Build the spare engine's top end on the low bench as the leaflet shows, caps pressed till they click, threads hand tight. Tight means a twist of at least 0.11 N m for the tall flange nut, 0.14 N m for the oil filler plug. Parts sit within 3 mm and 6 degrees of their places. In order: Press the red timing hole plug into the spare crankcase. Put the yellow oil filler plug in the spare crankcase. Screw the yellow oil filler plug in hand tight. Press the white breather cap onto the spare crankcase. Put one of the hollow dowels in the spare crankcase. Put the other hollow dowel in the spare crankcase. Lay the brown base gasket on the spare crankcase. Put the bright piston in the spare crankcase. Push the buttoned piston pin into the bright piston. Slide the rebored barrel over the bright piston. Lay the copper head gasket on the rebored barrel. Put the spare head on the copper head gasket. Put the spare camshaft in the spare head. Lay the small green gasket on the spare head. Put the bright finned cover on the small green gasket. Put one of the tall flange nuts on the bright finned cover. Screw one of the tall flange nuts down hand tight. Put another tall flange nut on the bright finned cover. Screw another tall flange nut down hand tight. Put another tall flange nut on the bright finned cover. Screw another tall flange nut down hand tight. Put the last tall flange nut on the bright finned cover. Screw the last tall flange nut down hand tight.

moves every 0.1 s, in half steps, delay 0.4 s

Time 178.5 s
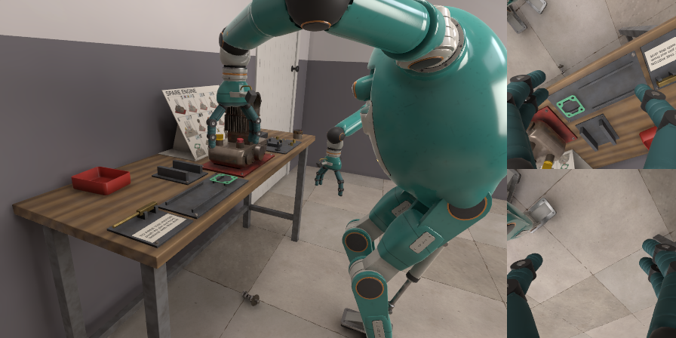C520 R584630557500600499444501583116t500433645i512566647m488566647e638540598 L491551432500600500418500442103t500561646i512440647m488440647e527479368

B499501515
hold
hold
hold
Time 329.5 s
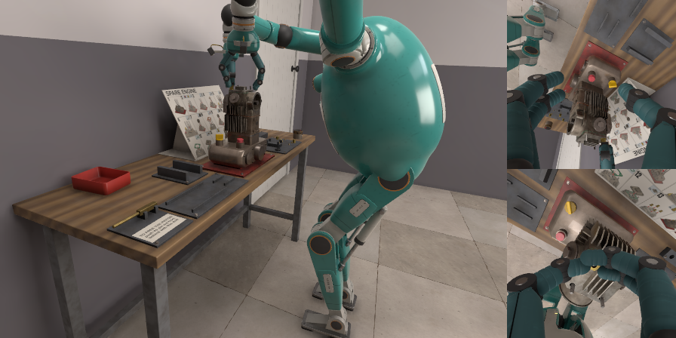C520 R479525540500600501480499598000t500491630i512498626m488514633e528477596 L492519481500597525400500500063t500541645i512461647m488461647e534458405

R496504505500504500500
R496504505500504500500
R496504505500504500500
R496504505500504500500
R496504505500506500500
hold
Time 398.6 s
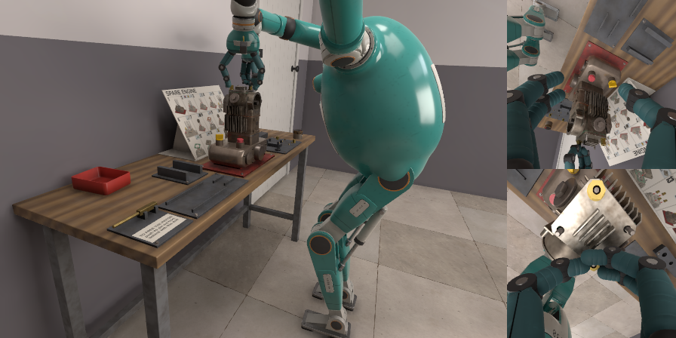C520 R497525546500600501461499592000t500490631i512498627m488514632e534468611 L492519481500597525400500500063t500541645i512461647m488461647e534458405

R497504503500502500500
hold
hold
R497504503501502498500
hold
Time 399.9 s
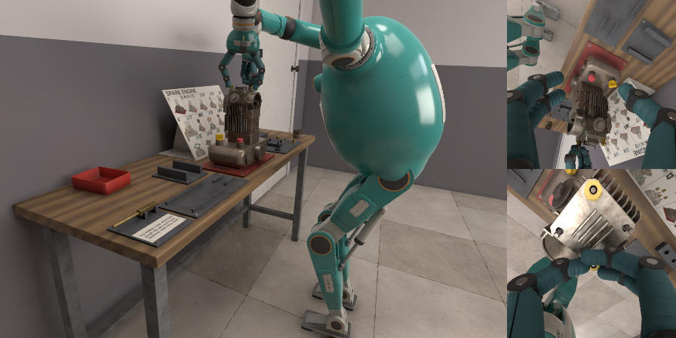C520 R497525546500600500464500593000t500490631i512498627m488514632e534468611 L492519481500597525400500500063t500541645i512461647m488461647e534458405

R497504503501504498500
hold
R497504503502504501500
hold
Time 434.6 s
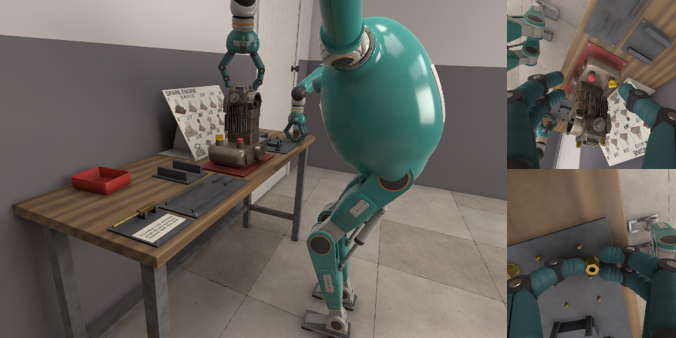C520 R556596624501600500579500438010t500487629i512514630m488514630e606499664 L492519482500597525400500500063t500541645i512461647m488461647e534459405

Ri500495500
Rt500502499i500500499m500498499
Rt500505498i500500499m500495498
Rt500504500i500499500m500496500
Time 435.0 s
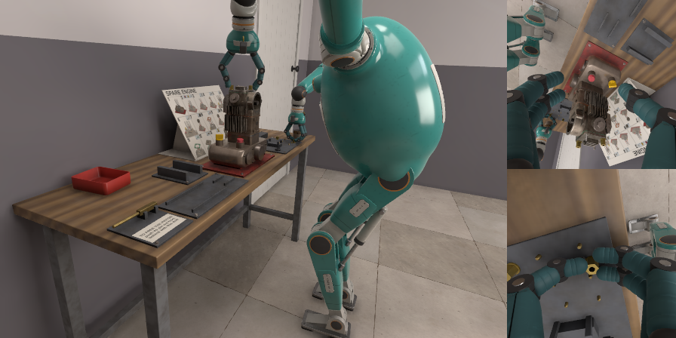C520 R556596624501600500579500438007t500487630i512509630m488513631e606499664 L492519482500597525400500500063t500541645i512461647m488461647e534459405

Rt500501500i500500501m500499500
Rt500502499i500499500m500498499
Rt500504497i500498498m500496497
Ri500497498
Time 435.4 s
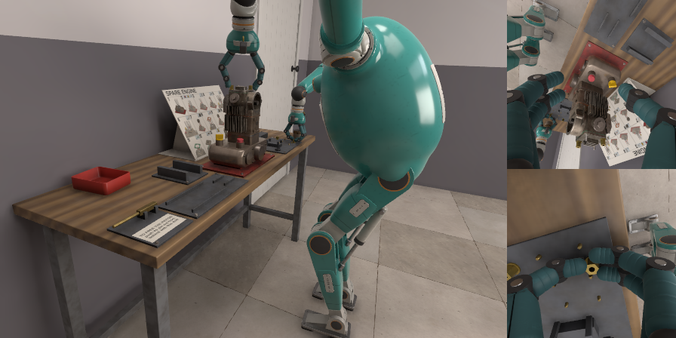C520 R556596624501600500579500438005t500487629i512506630m488512631e606499664 L492519482500597525400500500063t500541645i512461647m488461647e534459405

Rt500505497i500497498m500494497
hold
hold
R500460500i500499500
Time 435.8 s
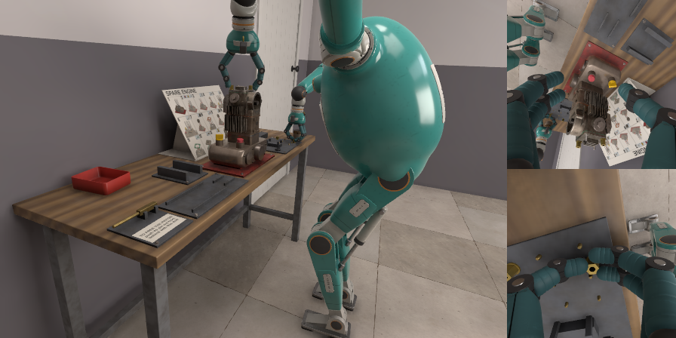C520 R556596624501600500579500438004t500488629i512505629m488513631e606499664 L492519482500597525400500500063t500541645i512461647m488461647e534459405

R500418497500498500500
R490392487500494500500
R477386471498486499500
R461394450498470499500
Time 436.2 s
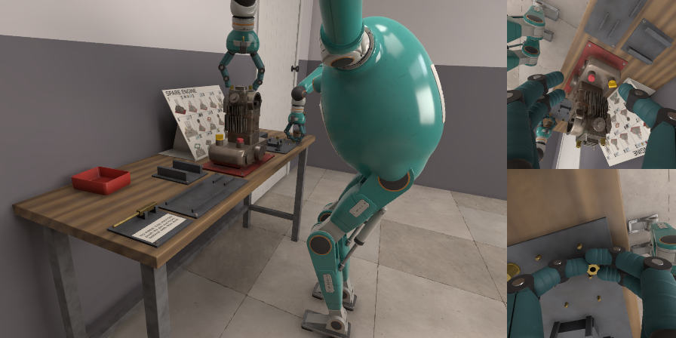C520 R556595624501600500579500438002t500488629i512502628m488513631e606499664 L492519482500597525400500500063t500541645i512461647m488461647e534459405

R446406430500458500500e424486495
R436416420500452500500
R433420418501452498500
R436420417500452497500
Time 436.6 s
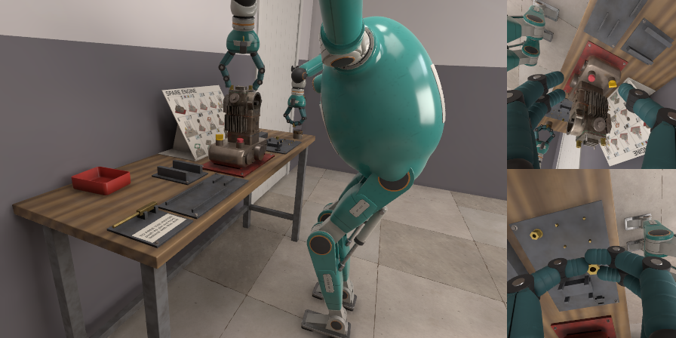C520 R553572620500600500583500445002t500488629i512502628m488513631e608488664 L492519482500597525400500500063t500541645i512461647m488461647e534459405

R436420417498452499500
R434420416499452502500
R436420417500452500500
R436420417500452500500
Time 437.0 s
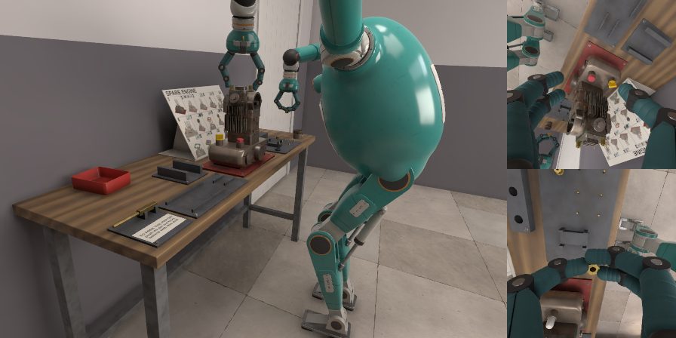C520 R538552601501600501598499481002t500488629i512502628m488513631e582486660 L492519482500597525400500500063t500541645i512461647m488461647e534459405

R434422416500452500500e408462426
R434428413500452500500e414462418
R430436408499452502500e419466409
R430456399499452502500e424478403
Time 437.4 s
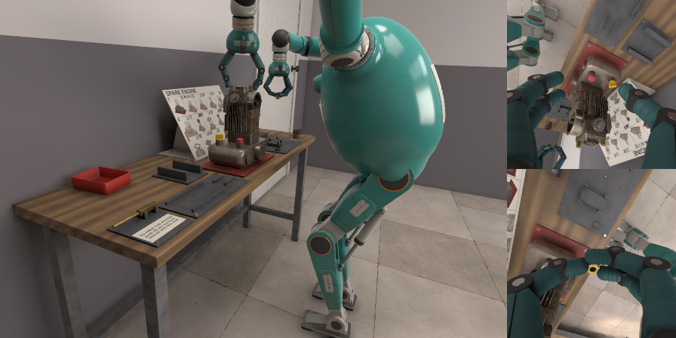C520 R526536586501600501599499513002t500488629i512502628m488513631e565483652 L492519482500597525400500500063t500541645i512461647m488461647e534459405

R429472394499450502500e430486395
R430486392500450500500e438492389
R430496395499456502500e450496387
R439512410499470502500
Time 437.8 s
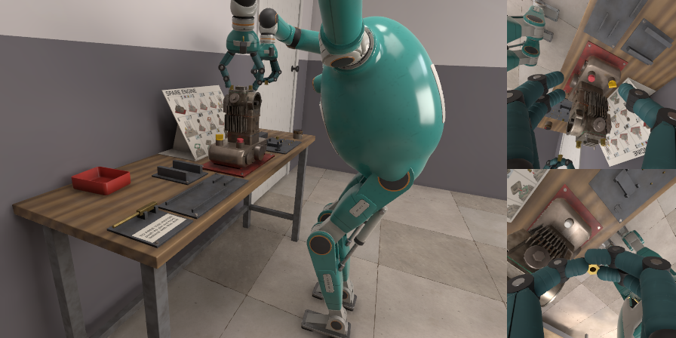C520 R509521563500600501586499551002t500488629i512502628m488513631e542474629 L492519482500597525400500500063t500541645i512461647m488461647e534459405

R451522430500486503500
R472520462500496503500
R489508488
hold
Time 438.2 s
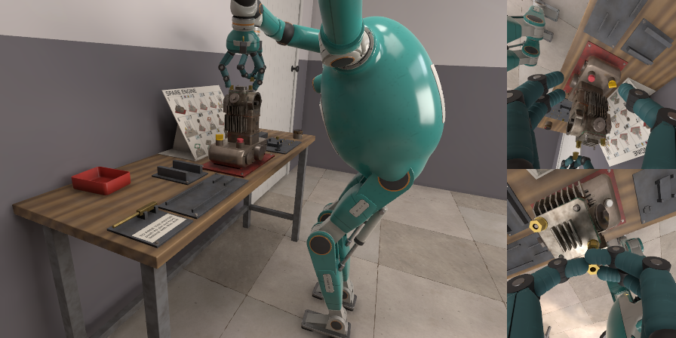C520 R496519543501600501568498574002t500488629i512502628m488513631e532473610 L491519481500597525400500500063t500541645i512461647m488461647e534459405

R500500503499500502500
R500502500
R498504499497500500500
R498508499
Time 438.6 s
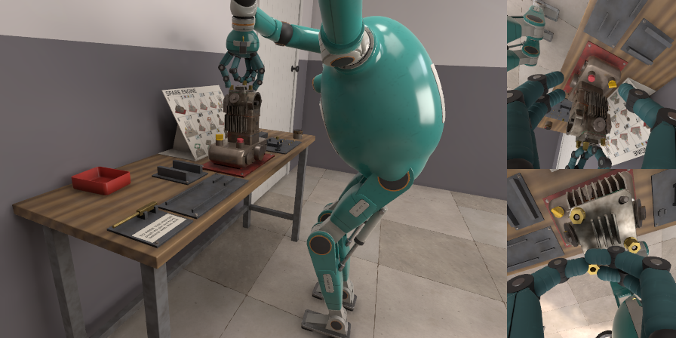C520 R491522536500600502565499576002t500488629i512502628m488513631e529475599 L492519482500597525400500500063t500541645i512461647m488461647e534458405

R500508500
R500510500
R500510500
R500510500
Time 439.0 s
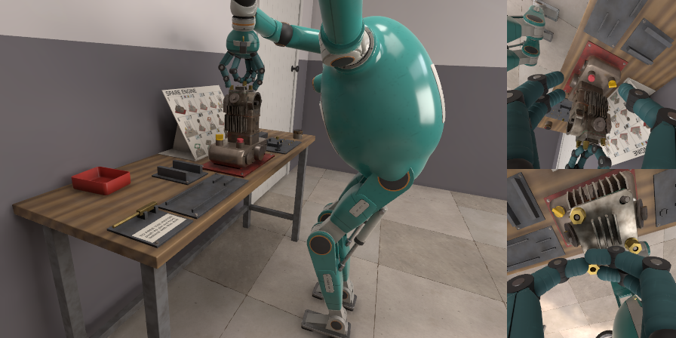C520 R491523536500600500565500576002t500488629i512502628m488513631e529475600 L492519482500597525400500500063t500541645i512461647m488461647e534458405

hold
R500502500
Rt500504498m500493496
hold
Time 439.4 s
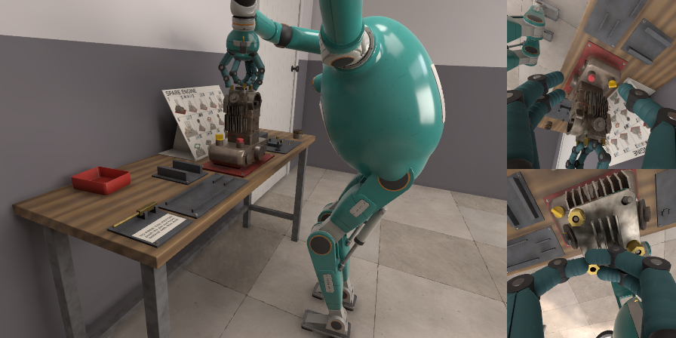C520 R491525536500600500565500576002t500488629i512502628m488513631e529477600 L492519482500597525400500500063t500541645i512461647m488461647e534458405

R500500500500508500500
R503500503500550500500
R505502504501594498500e502490504
R505502504501616498500
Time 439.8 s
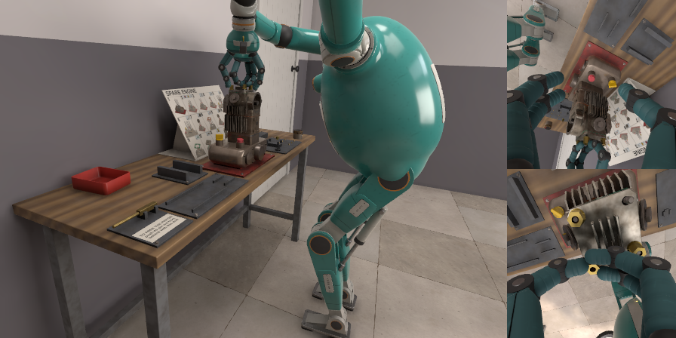C520 R491525536500600500565500576002t500489629i512502628m488513631e529477600 L492519482500597525400500500063t500541645i512461647m488461647e534458405

R506500502500622500500
R506500502500622500500e502490504
R506500499500622500500
R506500499500620500500
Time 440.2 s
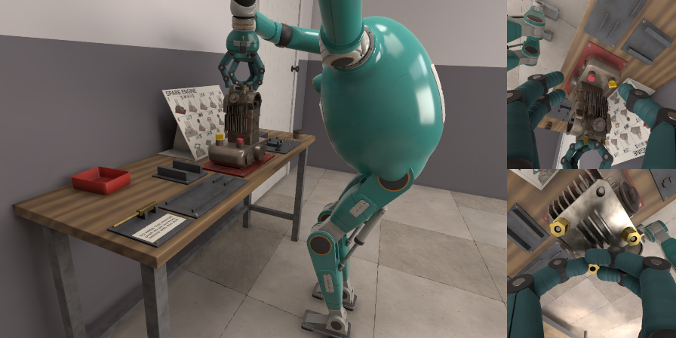C520 R492525537500600501596500529002t500488629i512502628m488513631e529475601 L492519482500597525400500500063t500541645i512461647m488461647e534459405

R505500497500622500500e503486500
R504500495501622498500
R504500495500622500500
R502500494500620500500e503488497
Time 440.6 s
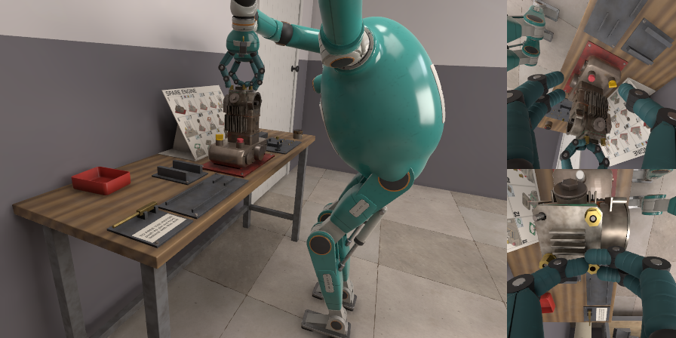C520 R493526537499600501582501443002t500488629i512502628m488513631e529474601 L492519482500597525400500500063t500541645i512461647m488461647e534459405

R501500496500622500500
R499500494500622500500
R498500493500622500500e502486494
R497500495500622500500
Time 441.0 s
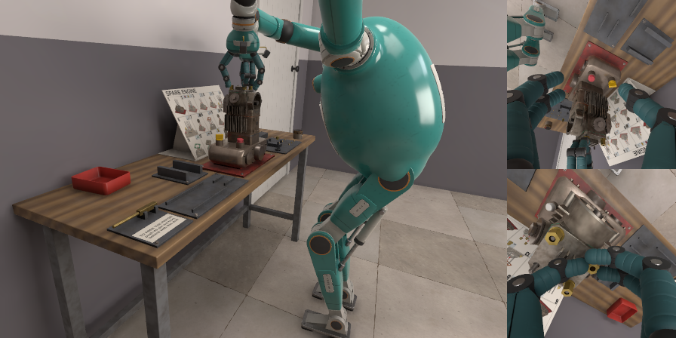C520 R494526536500600502507502400002t500488629i512502628m488513631e530471600 L492519482500597525400500500063t500541645i512461647m488461647e534459405

R495500496500622500500e502482491
R495500496499620502500
R494500498499620502500
R493500499500622500500e503482493
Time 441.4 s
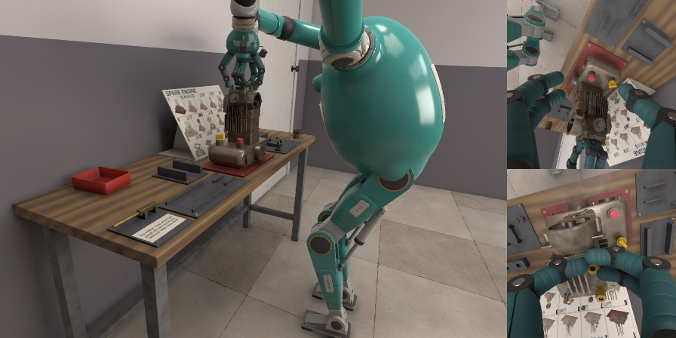C520 R494526535500600502434502425002t500488629i512502628m488513631e530469599 L492519482500597525400500500063t500541645i512461647m488461647e534459405

R494500501500622500500
R493500502500622500500
R495500503500620500500e507478498
R495500503500620500500
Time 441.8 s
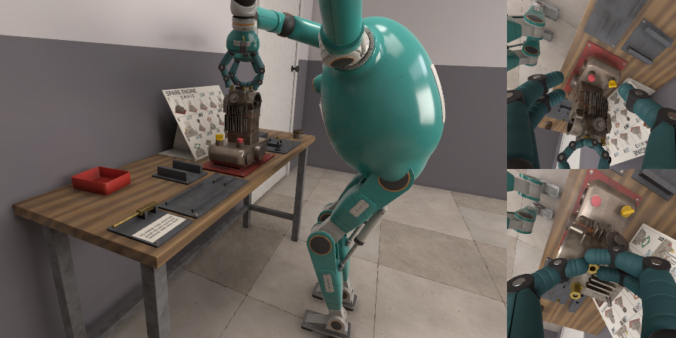C520 R493526534501600501401500515002t500488629i512502628m488513631e531465598 L492519482500597525400500500063t500541645i512461647m488461647e534459405

R496500505500622500500
R498500506500622500500e507478498
R498500506500612500500
R499500504500572500500
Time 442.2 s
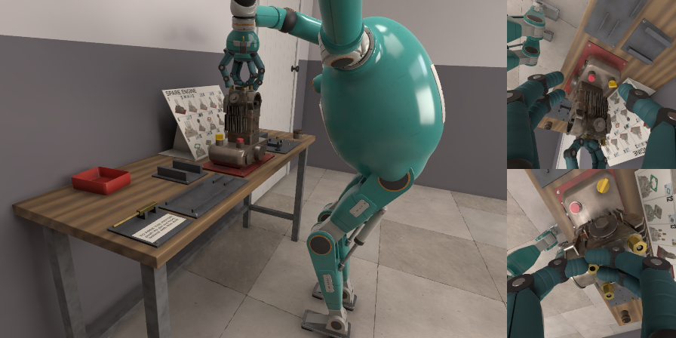C520 R491526535501600501450500586002t500488629i512502628m488513630e532460597 L492519482500597525400500500063t500541645i512461647m488461647e534459405

R499500502500528500500
R500500500
hold
R500500500500498500500t500503499m500495498
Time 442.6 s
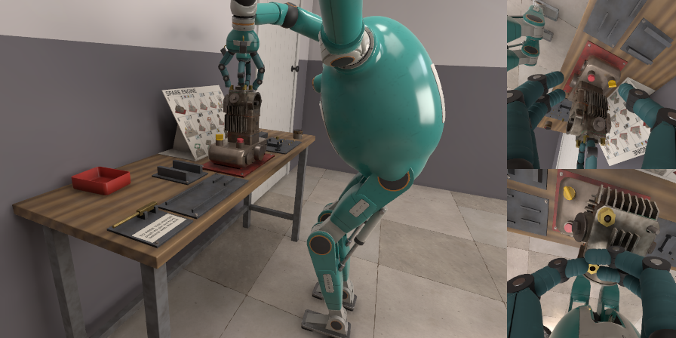C520 R491526536500600500522500597002t500488629i512502628m488513630e533457596 L492519481500597525400500500063t500541645i512461647m488461647e534458405

R500500500500488500500t500501499m500498499
R498500499500470500500t500499500i500501500m500501500
R500500497500434500500t500498500i500502500m500502500e496508499
R502500494500400500500t500496500i500504500m500504500
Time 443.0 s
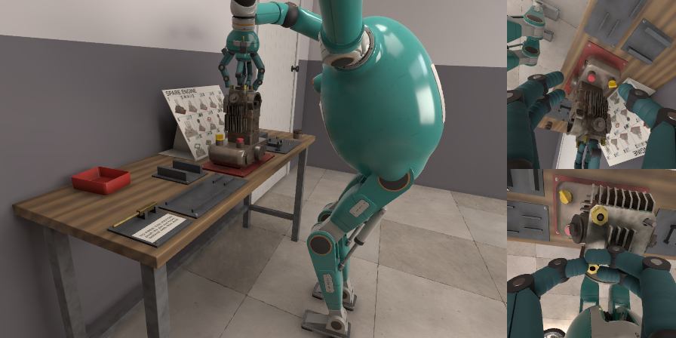C520 R491526536500600501525499597002t500488629i512502628m488513630e533457596 L492519482500597525400500500063t500541645i512461647m488461647e534459405

R502500494500382500500
R504502495500380500500m500501500e495518503
R505500497500380500500t500500499i500506501m500499500
R505500497500378500500t500501500i500507502m500497500
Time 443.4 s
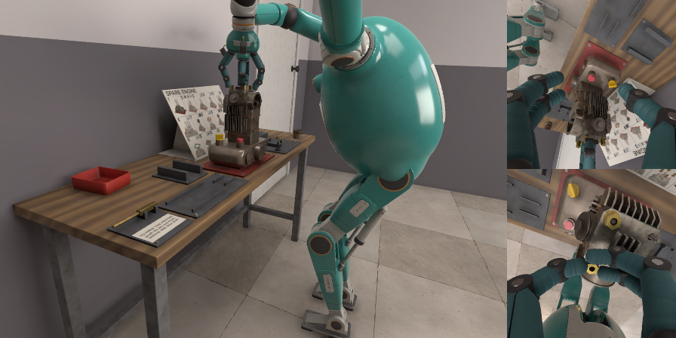C520 R491525535500600501490499600004t500487629i512503628m488514631e533458596 L492519482500597525400500500063t500541645i512461647m488461647e534459405

R506500499500380500500i500507502m500498500
R506500499500378500500e496514502
R504500501500378500500
R506500502500378500500
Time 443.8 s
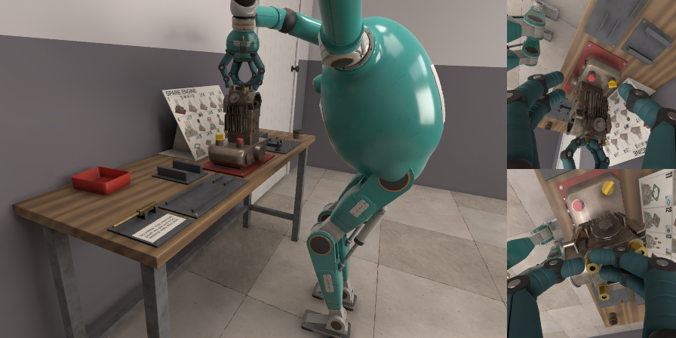C520 R492525534501600501411500546010t500485629i512509629m488515631e531463597 L492519482500597525400500500063t500541645i512461647m488461647e534459405

R506502502500380500500e498516509
R505500504500378500500
R503500505500378500500e499512507
R502500507500378500500
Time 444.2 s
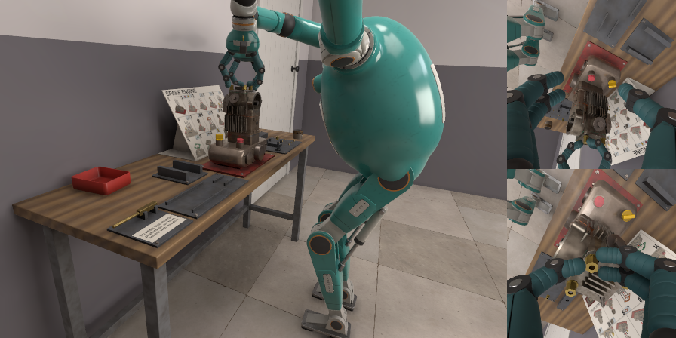C520 R493526534500600501409501459011t500485629i512513630m488514631e530467599 L492519481500597525400500500063t500541645i512461647m488461647e534459405

R499500507500380500500
R498502506500380500500e499512507
R497500503500380500500
R496500505502380501500
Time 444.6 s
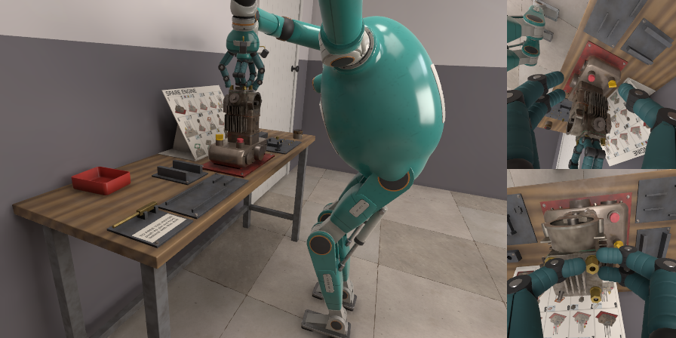C520 R494525535500600501465501407011t500485629i512513630m488514631e530469600 L491519482500597525400500500063t500541645i512461647m488461647e534459405

R496500505500380500500e499510502
R495500503500378500500
R493500502500380500500
R494502501500378500500e498508499
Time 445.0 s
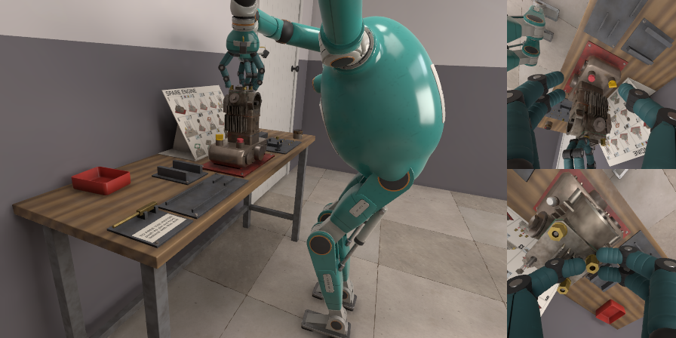C520 R493526536500600501559501419011t500485629i512513630m488514631e530473601 L492519482500597525400500500063t500541645i512461647m488461647e534459405

R496500499500380500500
R496500499502388501500
R497500497500428500500
R498500499500472500500
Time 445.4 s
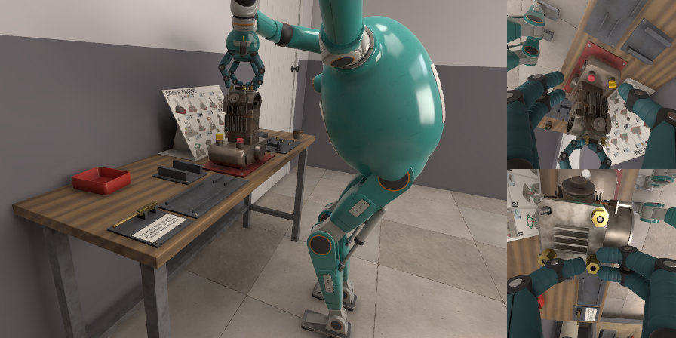C520 R492526537500600501600500496011t500485629i512513630m488514631e529475601 L492519482500597525400500500063t500541645i512461647m488461647e534459405

hold
hold
R500500500500504500500t500505500i500496501m500496500
R500500500500508500500m500495500
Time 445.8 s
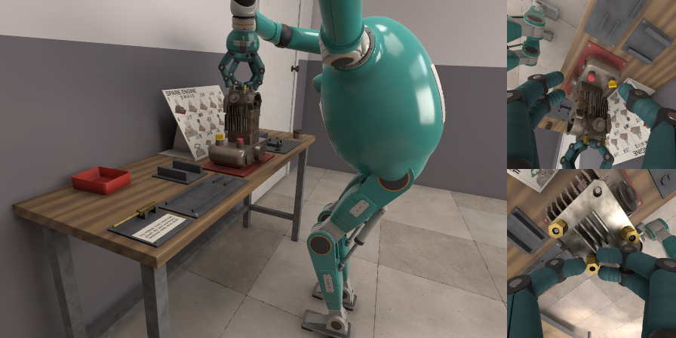C520 R492526537500600501588499548011t500485629i512513630m488514631e529476600 L492519482500597525400500500063t500541645i512461647m488461647e534459405

R500500500500514500500t500505500i500495500m500495500
R502500501500524500500t500499500i500495500m500500499
R503500503500560500500i500495500e502490504
R503502503500598500500t500502498i500499499m500496498
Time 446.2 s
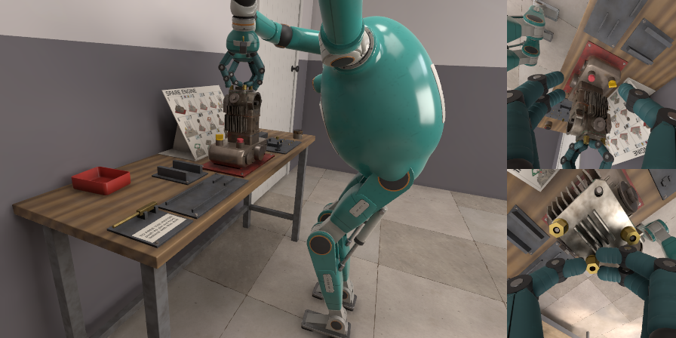C520 R492526537500600501589500546007t500488630i512511631m488513631e529476600 L492519482500597525400500500063t500541645i512461647m488461647e534459405

R504500501500618500500t500506497i500499498m500494498
R506500499500622500500t500507496i500498497m500492497e502490501
R505500497500620500500m500492496
R505502497500620500500m500491496
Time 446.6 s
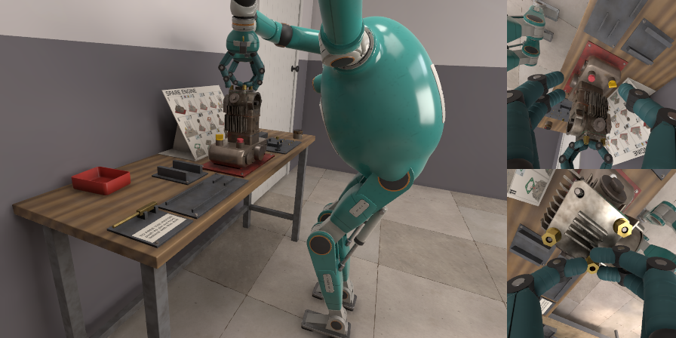C520 R492526537500600501600500505005t500487630i512506631m488514631e529475601 L492519482500597525400500500063t500541645i512461647m488461647e534459405

R504502495500622500500e501488496
R502500494500622500500
R502500494500620500500
R501500493500620500500e502484494
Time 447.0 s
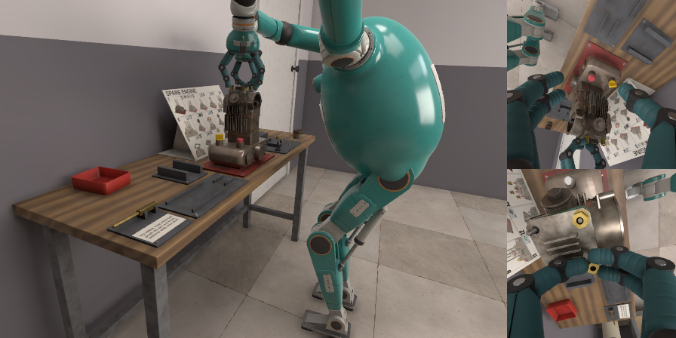C520 R493526537500600501566501425003t500488629i512504628m488514632e529474601 L492519482500597525400500500063t500541645i512461647m488461647e534459405

R498500493500622500500
R498500493500620500500
R497500495498620499500e502484494
R495500496498622499500
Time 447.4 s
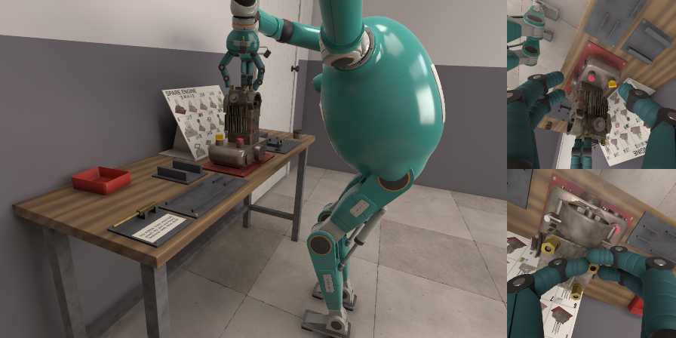C520 R494526536500600502483502401003t500488629i512504628m488513632e530470600 L492519482500597525400500500063t500541645i512461647m488461647e534459405

R494502498500622500500
R494500498502622501500
R493500499500622500500e503480493
R493500502500622500500
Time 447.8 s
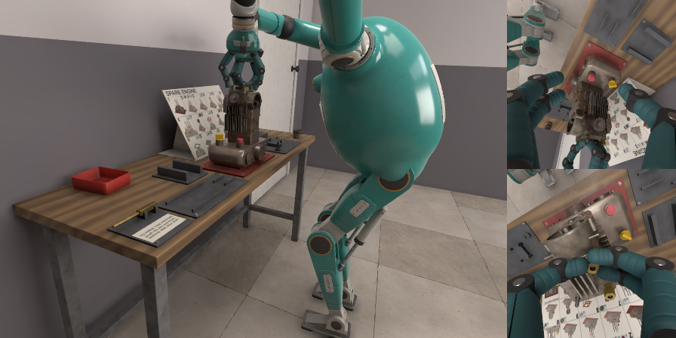C520 R493526534501600501413501451003t500488630i512504628m488513632e530467599 L492519482500597525400500500063t500541645i512461647m488461647e534459405

R493500502500620500500
R495500503500620500500e505480497
R496500505500622500500
R496500505500622500500
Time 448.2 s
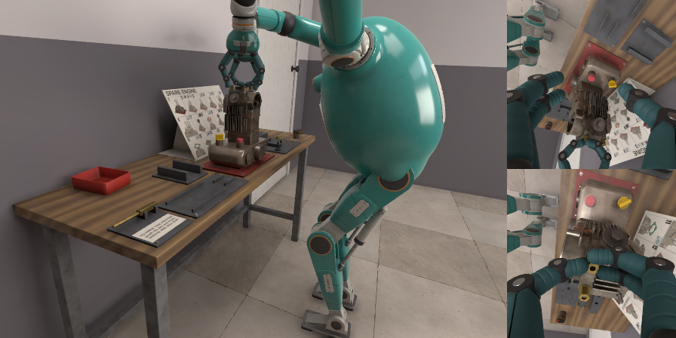C520 R492526534501600501404501527003t500488630i512504628m488513632e531465598 L492519482500597525400500500063t500541645i512461647m488461647e534459405

R498500506500620500500
R499500507502612501500e507478498
R499500504502572501500
R502500501500528500500
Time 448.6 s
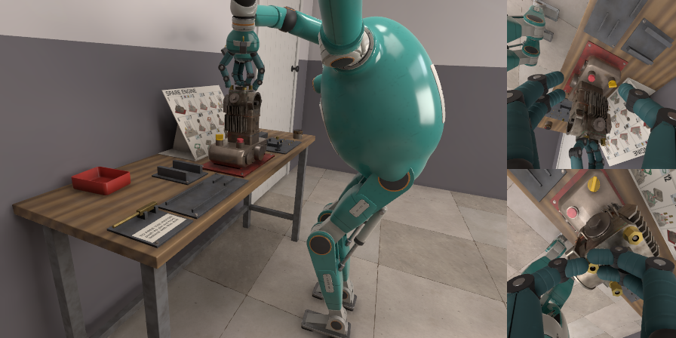C520 R491526535501600501461500592003t500488630i512504628m488513632e532461597 L492519482500597525400500500063t500541645i512461647m488461647e534459405

hold
hold
R500500500500486500500t500505498i500499500m500493496
R501500498500470500500t500502499m500497499
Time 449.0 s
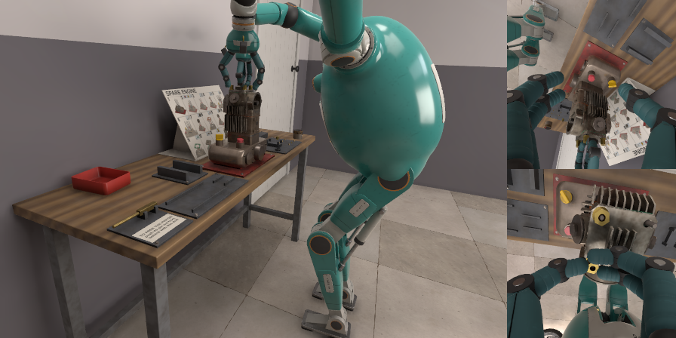C520 R491526536500600501525499597003t500488630i512504628m488513632e533457596 L492519481500597525400500500063t500541645i512461647m488461647e534458405

R500500497500434500500t500499500i500501500m500501500e496508499
R501500496500400500500t500497500i500503500m500503500
R504502495500382500500t500496500i500505500m500504500
R504500495500380500500e494516501
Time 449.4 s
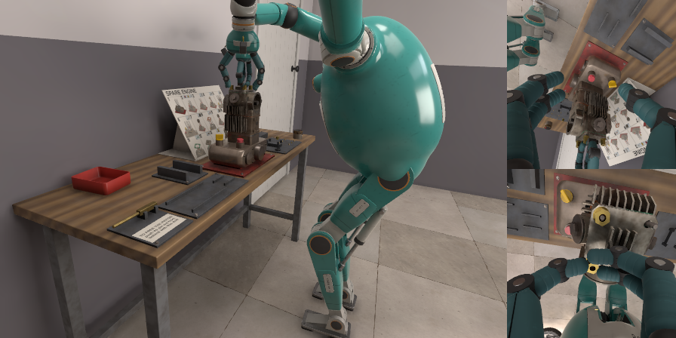C520 R491526536500600501515499599003t500488630i512504628m488513632e533458597 L492519482500597525400500500063t500541645i512461647m488461647e534458405

R504500495500380500500t500499500i500506501m500499500
R505500497500380500500
R506502499500378500500i500504502m500498499
R506500499500380500500i500503502e499512507
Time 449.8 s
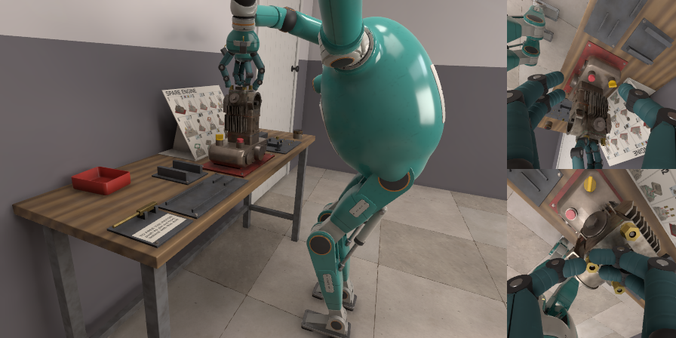C520 R492526535501600501439500579010t500485630i512507628m488516632e531462597 L492519482500597525400500500063t500541645i512461647m488461647e534459405

R504500501500380500500
R506498502500378500500
R505502504500378500500e498516509
R505500504500380500500
